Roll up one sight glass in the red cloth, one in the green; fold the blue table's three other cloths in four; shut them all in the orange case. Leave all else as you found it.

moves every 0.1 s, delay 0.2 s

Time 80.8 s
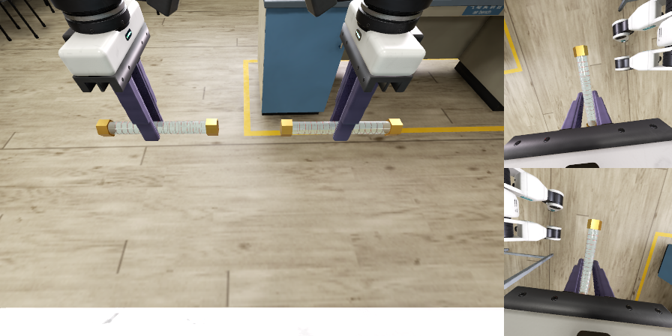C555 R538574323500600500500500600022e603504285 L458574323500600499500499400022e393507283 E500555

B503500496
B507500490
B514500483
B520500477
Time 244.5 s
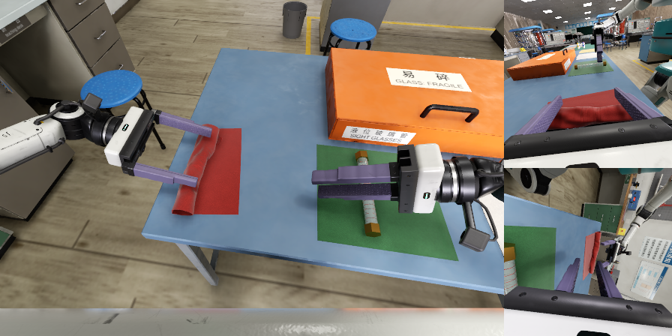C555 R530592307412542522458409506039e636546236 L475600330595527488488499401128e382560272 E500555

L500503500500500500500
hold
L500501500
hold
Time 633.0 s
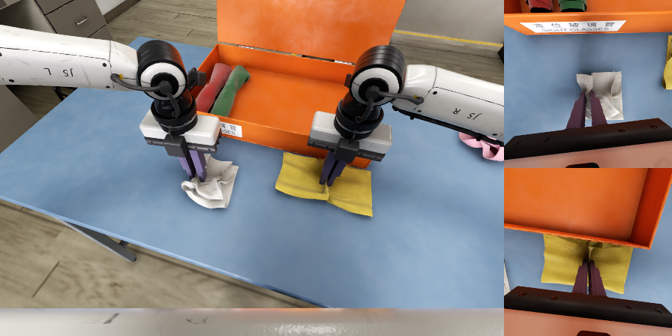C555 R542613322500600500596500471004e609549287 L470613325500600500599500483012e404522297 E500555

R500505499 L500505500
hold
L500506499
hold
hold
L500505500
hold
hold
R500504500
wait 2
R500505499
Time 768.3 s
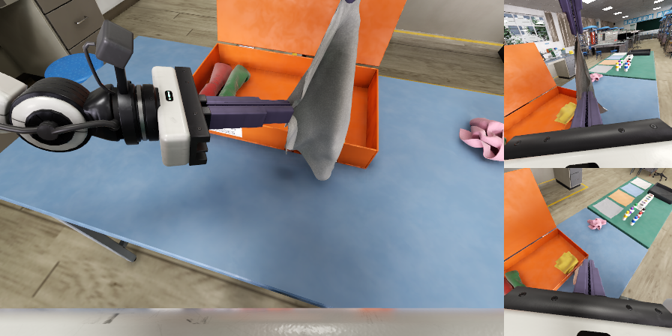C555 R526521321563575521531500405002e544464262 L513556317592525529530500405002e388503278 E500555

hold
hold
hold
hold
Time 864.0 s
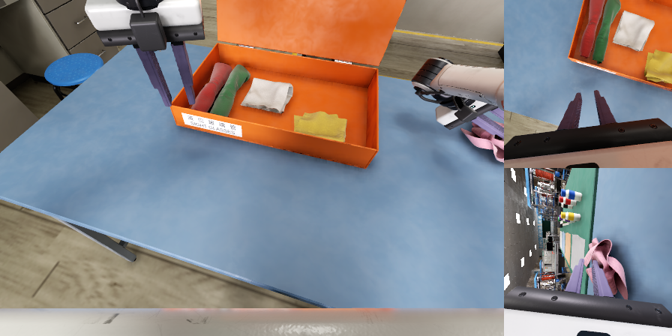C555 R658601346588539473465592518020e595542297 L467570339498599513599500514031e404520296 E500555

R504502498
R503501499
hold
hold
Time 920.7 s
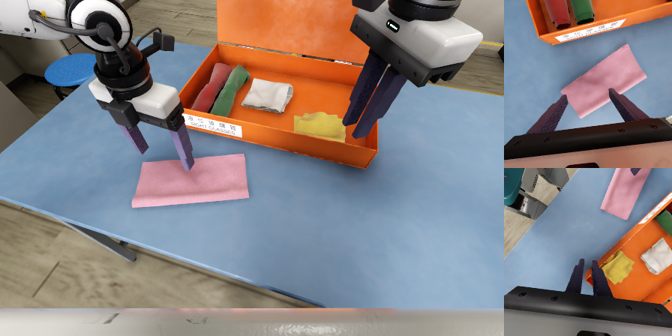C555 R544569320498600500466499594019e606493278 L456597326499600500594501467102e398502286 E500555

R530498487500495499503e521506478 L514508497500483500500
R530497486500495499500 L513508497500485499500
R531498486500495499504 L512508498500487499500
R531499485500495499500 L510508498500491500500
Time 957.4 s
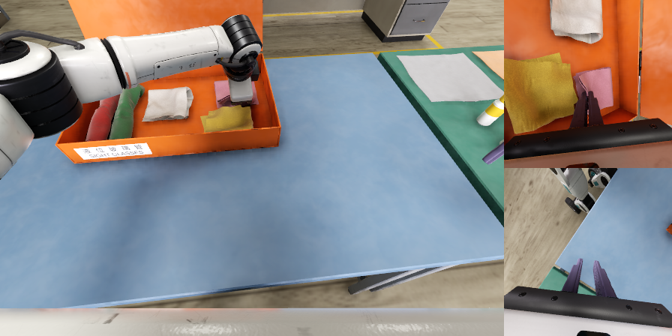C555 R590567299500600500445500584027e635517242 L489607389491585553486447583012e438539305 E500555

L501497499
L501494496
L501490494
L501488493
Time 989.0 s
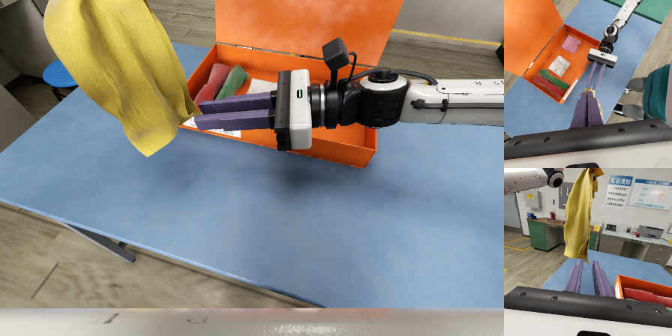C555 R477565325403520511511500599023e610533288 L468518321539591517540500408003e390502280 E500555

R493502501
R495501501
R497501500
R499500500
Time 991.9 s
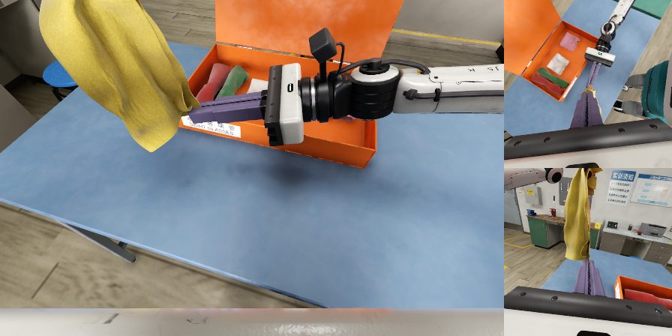C555 R476564325404525510510500600002e607526290 L466517320535592515538500408003e391501280 E500555

R518483501499497486500 L488503492497505507500e500490493
R516483501499497486500 L488505495498505505500e498495494
R515484502500496485500 L488508498499504503500e494498493
R514486501500496484500 L489510500500503502500
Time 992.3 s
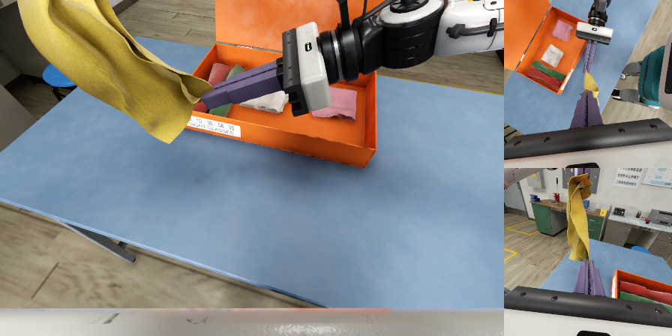C555 R483557325409542505506500600002e604502285 L461518316526596509532500405003e392497278 E500555

R514486501500496484500e481468486 L490510501500503501500
R514486500500496484500e484477489 L491511502500504500500
R513487501500496484500e484481492 L494512502500504499500
R512487501501496484500e483484494 L497513502500503499500
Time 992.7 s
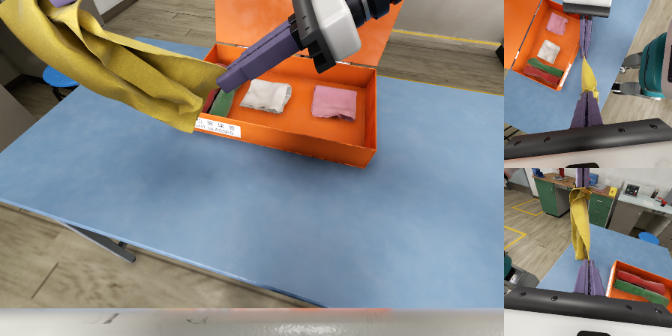C555 R490550326421561501500500600002e596484278 L457522316524597507527501404003e389498276 E500555

R512488500501496485500e484487495 L500514502500503497500
R513488500501496485500e484490497 L502515503501503496500
R512488501501496484500e483492500 L504515503501502496500
R512488501501496484500e483494501 L505516503501502496500
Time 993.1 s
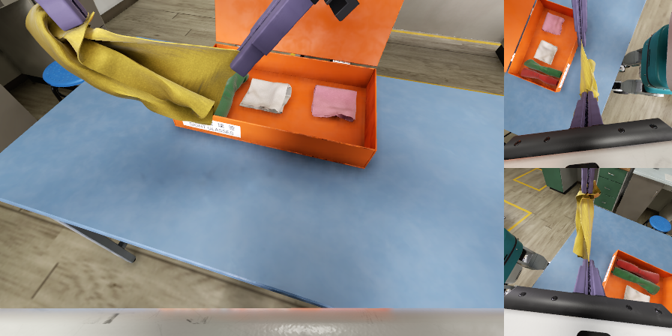C555 R496544326440580497494499600002e587476274 L455528317527596506521500402003e385504275 E500555

R512489501502495485500e483495502 L505516503501503495500
R511489500502495486500e484497503 L505515502501502495500
R510490500502494486500e484498504 L506514501501502495500
R510491500503492487500e483497503 L508513501501502494500
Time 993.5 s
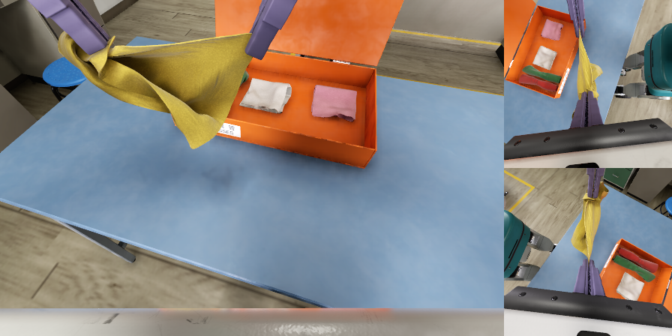C555 R501539326458591496488499599002e582474275 L457534318533594506518500402003e382507274 E500555

R509493501504490488500 L509512501501501493500
R508493501505489489500 L510511501501501493500
R507493500505489489500 L510510500501501493500
R507494500504489490500 L511510500501501492500
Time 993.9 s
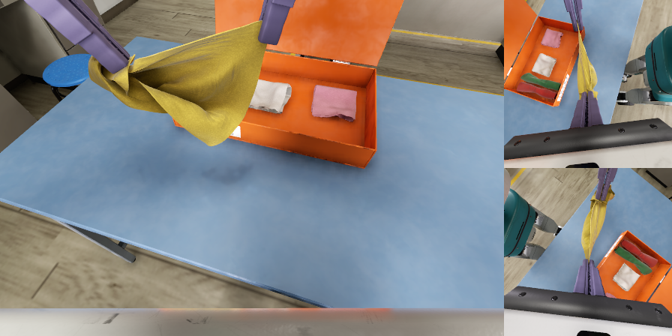C555 R505535326477597496477498597002e574473276 L461540319542590507516500401003e379512273 E500555

R507494500504488490500 L511510500501501492500
R507493500504488490500 L511511500501501492500
R506493500504488490500 L511511500501501492500
R506493501505489490500 L511510500501500492500
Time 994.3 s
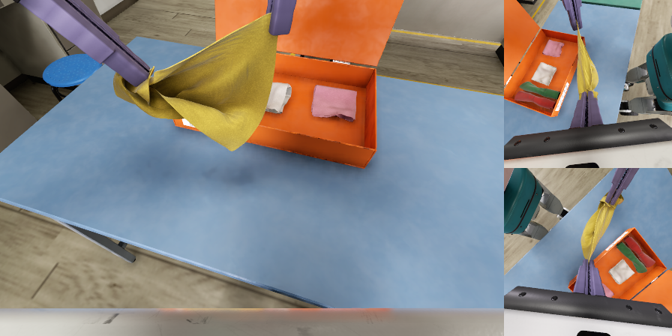C555 R508532326492600500460497592002e568471275 L466545319552585508514500401003e377517271 E500555

R507493501505489490500 L511510500501501493500
R507493500505488490500 L511510500501501493500
R506494501505487491500 L512510499501500492500
R506494501506487493500e498493489 L513510499501500492500
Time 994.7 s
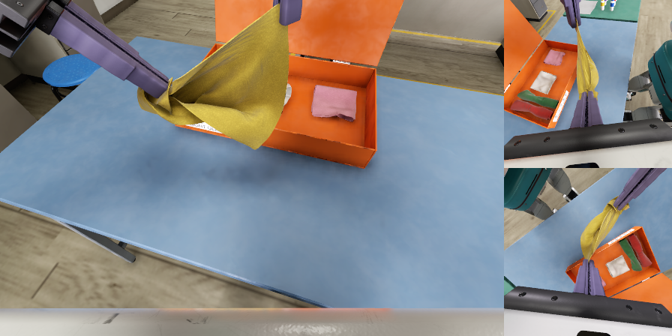C555 R511529327507600507444498583002e563469273 L471549319562578509513500401003e374522268 E500555

R506495500507487494500 L514509500501501492500
R507495501507487495500 L515508500501501492500
R506495501506486496500 L515508500501500492500
R505495500506486496500e513497494 L515509500501500492500
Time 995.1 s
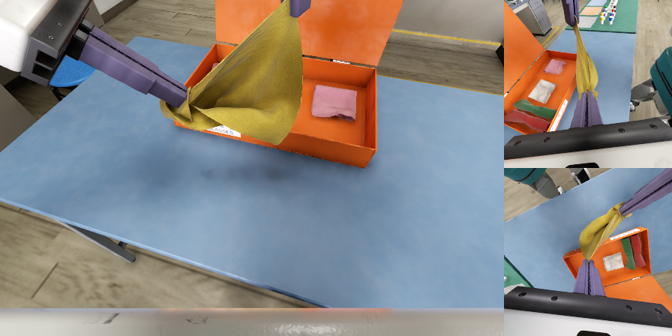C555 R513527327516597518429498570002e562466269 L477553319572569510513501401003e373527267 E500555

R505495500507486495500e516499497 L515509499501500492500
R505495500507486495500e515499497 L515508500501500492500
R505494500507486496500 L515509500501500492500
R505494500506487496500 L515509499500500492500
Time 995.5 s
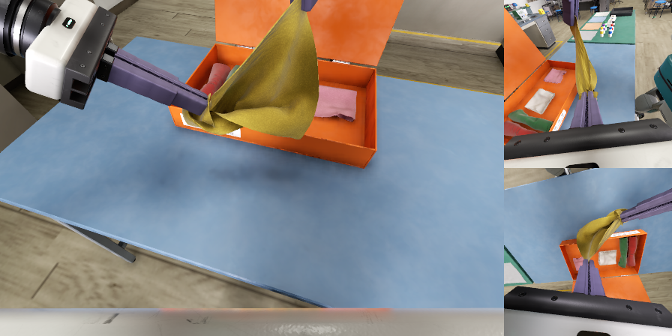C555 R515525327517593531416497554002e568465267 L484556319580559511513501401003e372531266 E500555

R504495500506488496500 L513508499500500493500
R503496501505490496500e511502498 L510507500501500494500
R502496500503493497500e510504502 L507506500500500496500
R502497500502496498500e507504504 L505505500500500498500
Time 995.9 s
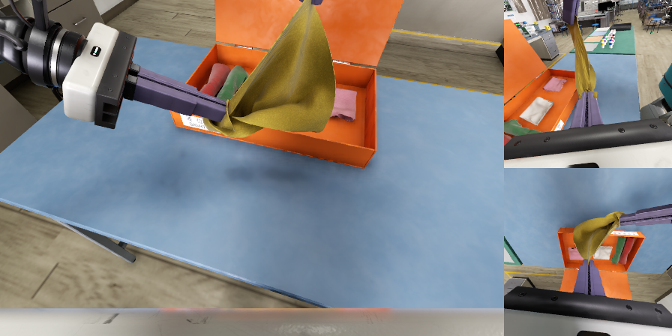C555 R517524327515589544407498536002e574464264 L490559319587548511513500401003e372535266 E500555

R501498500501498499500
R501498500
hold
hold
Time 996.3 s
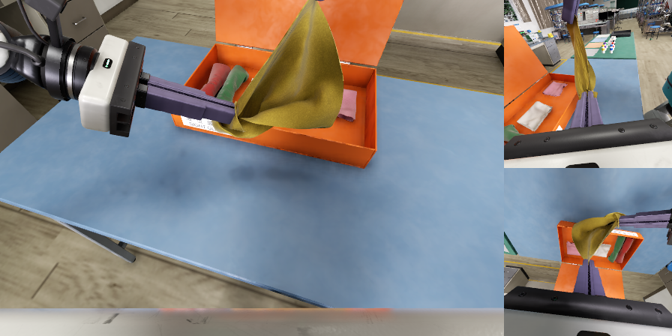C555 R518523327514586548404500528002e577466265 L493560319589543512513501401003e372537266 E500555

L500500500500500500500
hold
hold
hold
L499502500500500501510
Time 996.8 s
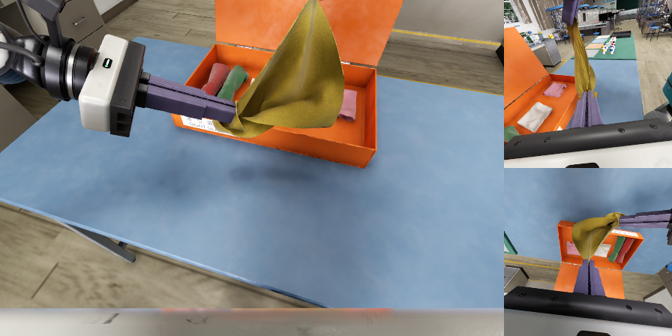C555 R518523327514587548404500528002e577466265 L493559319590543512513501401003e372537266 E500555

L498503500499500501507
L498505500
L498503500499500501500
L499501500500500501508
hold
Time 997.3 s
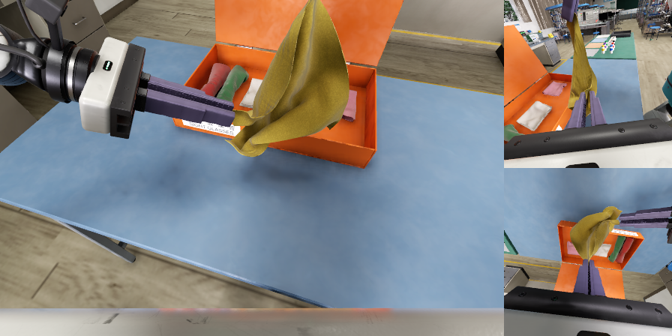C555 R518522327514587548404500529002e577466265 L492560319589543512513500401009e372538266 E500555

hold
hold
hold
hold
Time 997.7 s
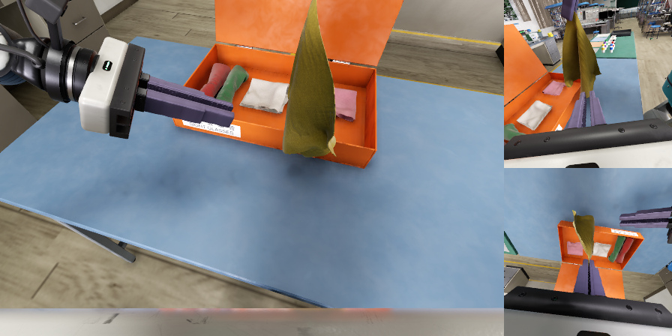C555 R518522327514587548404500529002e577466265 L492560319589544512513501401015e372538266 E500555

L500500500500500500506
L498499500
L496498499500500500504
L492497499
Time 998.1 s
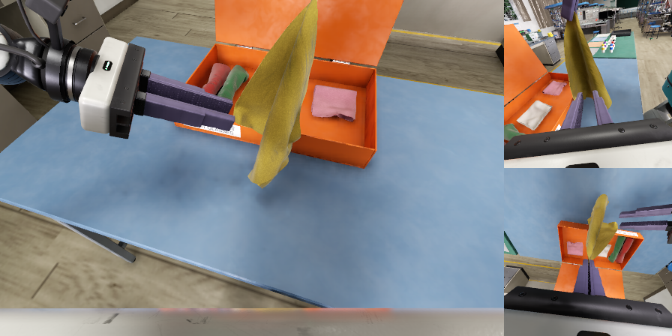C555 R518522327514587548404500529002e577466265 L492560319589544512513501401024e372538266 E500555

L489496498
L487497498
L487500497500500499500
L488506497500499496500
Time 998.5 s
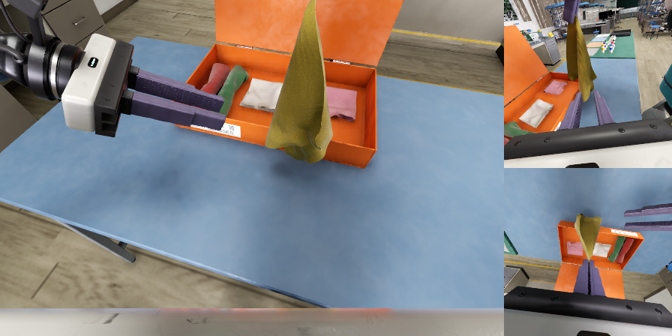C555 R518522327514587548404500529002e577466265 L488559318589544512513501401028e371537263 E500555

L489513496501498493500
L489517494501498492500
L489518493501497491500
L489519494502497491500
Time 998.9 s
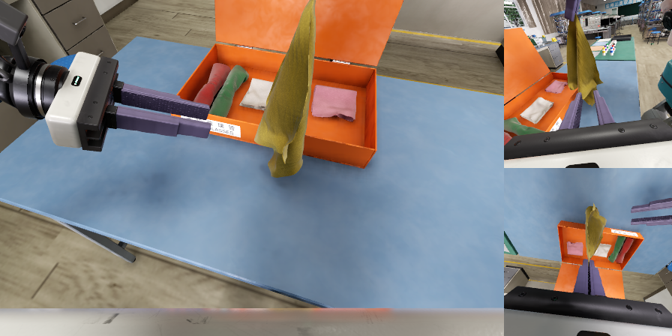C555 R518522327514587548404500529002e577466265 L483563317592537514515500401028e368539256 E500555

L489519494502497491500
L489519494502497492500
L489518495502497492500
L490515495501498493500
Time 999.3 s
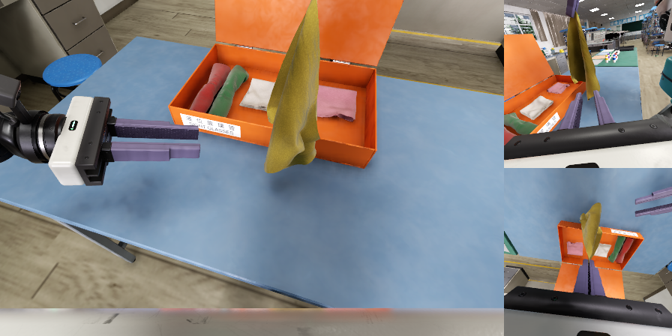C555 R518522327514587548404500529002e577466265 L478572313595523520521500402028e365542244 E500555

L493511496501499495500
L497506498
L499502500500500499500
hold
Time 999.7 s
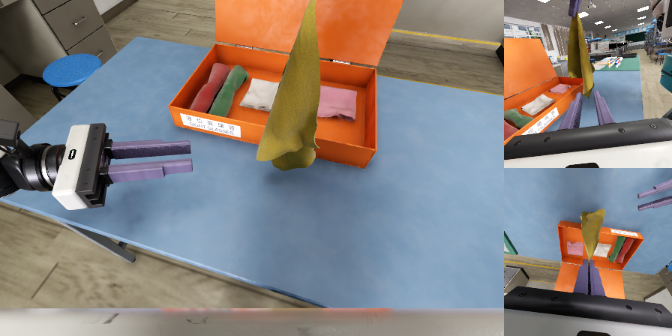C555 R518522327514587548404500529002e577466265 L475577312596515522523500403028e364544241 E500555

hold
hold
hold
hold
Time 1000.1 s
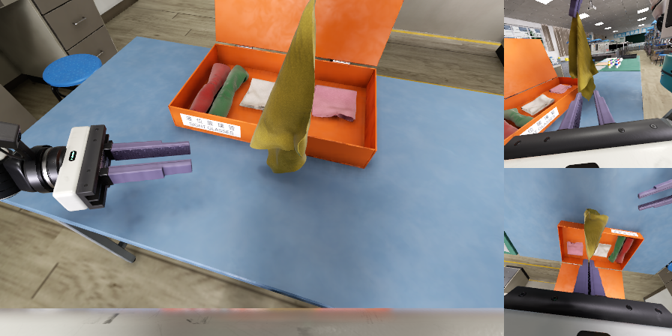C555 R518522327514587548404500529002e577466265 L475577312596515522523499403028e364544241 E500555

hold
hold
hold
hold
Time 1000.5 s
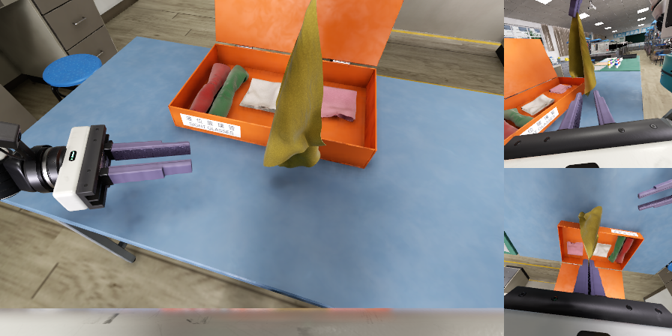C555 R518522327514587548404500529002e577466265 L475577312596515522523499403028e364544242 E500555

hold
hold
hold
hold
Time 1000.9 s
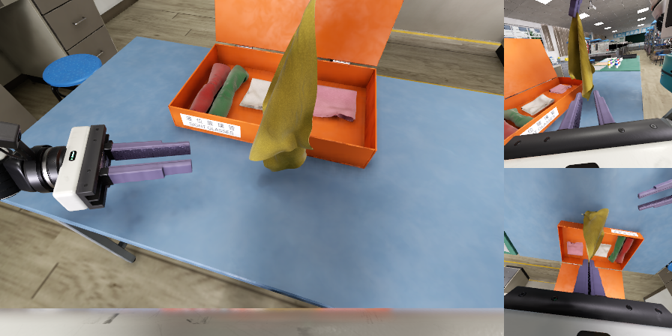C555 R518522327514587548404500529002e577466265 L475577312596515522523499403028e364544242 E500555

hold
hold
hold
hold
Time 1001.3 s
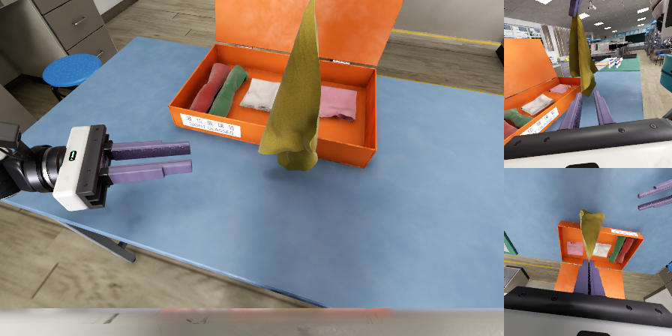C555 R518522327514587548404500529002e577466265 L475577312596515522523499403028e364544241 E500555

hold
hold
hold
hold
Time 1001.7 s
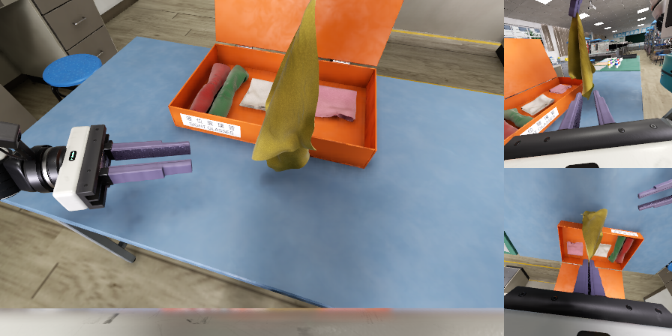C555 R518522327514587548404500529002e577466265 L475577312596515522523499403028e364544242 E500555

hold
hold
hold
hold
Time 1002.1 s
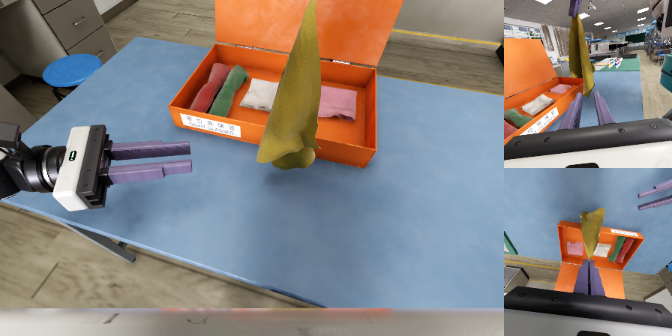C555 R518522327514587548404500529002e577466265 L475577312596515522523499403028e364544242 E500555

hold
hold
hold
hold
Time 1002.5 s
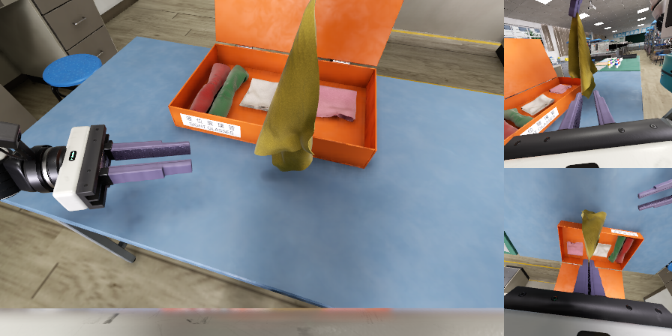C555 R518522327514587548404500529002e577466265 L475577312596515522523499403028e364544242 E500555

hold
hold
hold
hold
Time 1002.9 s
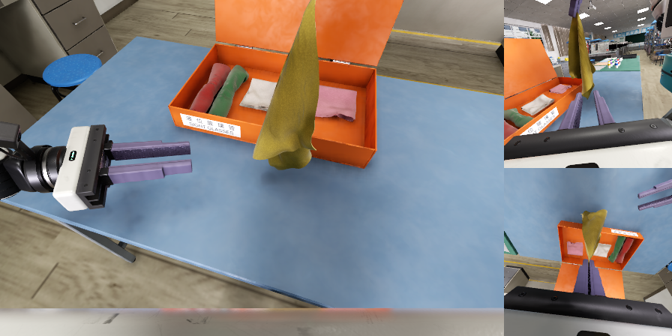C555 R518522327514587548404500529002e577466265 L475577312596515522523499403028e364544241 E500555

hold
hold
hold
hold
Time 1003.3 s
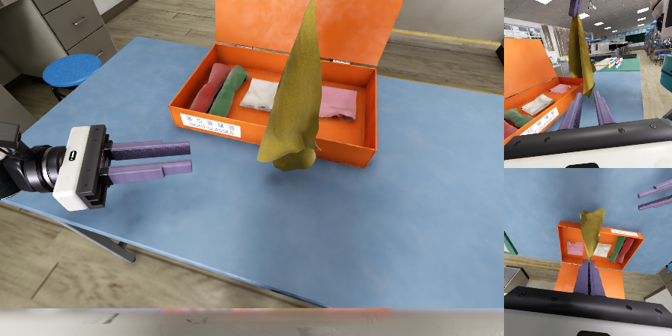C555 R518522327514587548404500529002e577466265 L475577312596515522523499403028e364544242 E500555

hold
hold
hold
hold
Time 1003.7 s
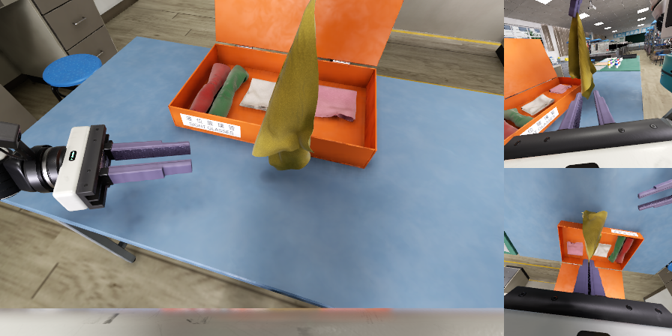C555 R518522327514587548404500529002e577466265 L475577312596515522523499403028e364544241 E500555

hold
hold
hold
hold
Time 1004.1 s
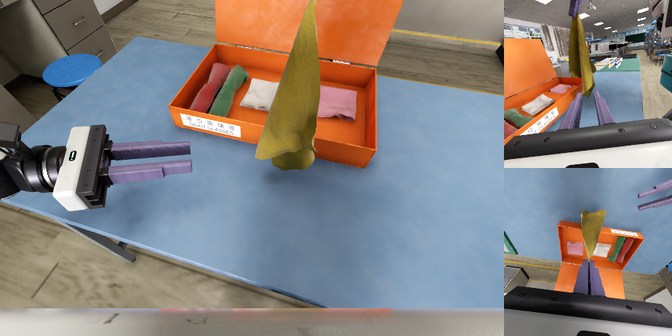C555 R518522327514587548404500529002e577466265 L475577312596515522523499403028e364544242 E500555

hold
hold
hold
hold
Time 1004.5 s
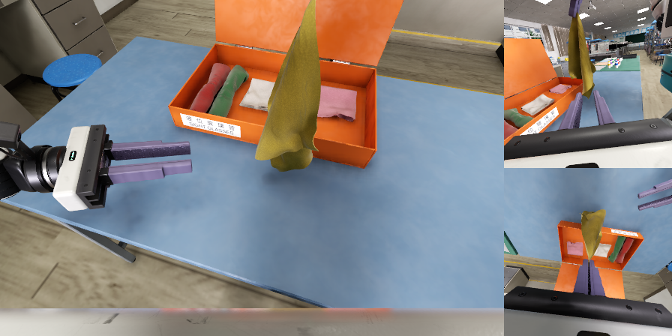C555 R518522327514587548404500529002e577466265 L475577312596515522523499403028e364544242 E500555

hold
hold
hold
hold
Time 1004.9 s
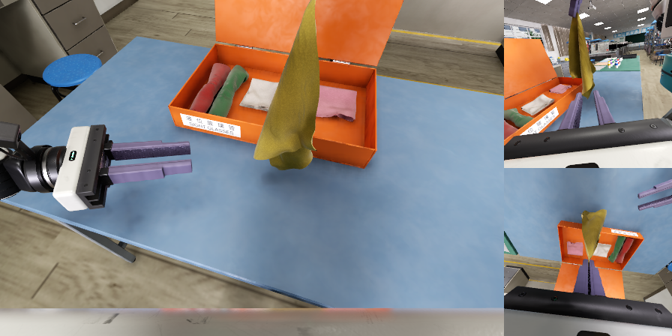C555 R518522327514587548404500529002e577466265 L475577312596515522523499403028e364544241 E500555

hold
hold
hold
hold
